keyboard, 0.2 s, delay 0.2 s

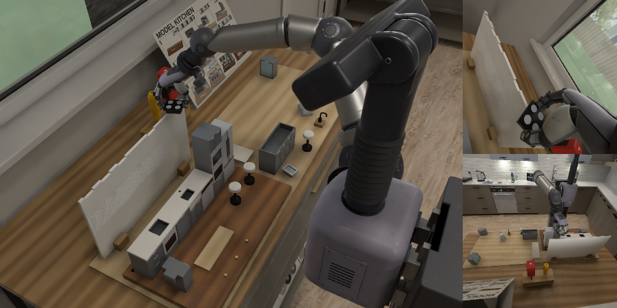R -179 711 935, 1 100 0, -99 1 14, 45, tips 13 10 104, 20 67 105, 5 68 105, -8 36 47. Base. Camera 993, -3 69 72, 100 4 0

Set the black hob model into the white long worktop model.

> a8 f14 s47 q12 x15
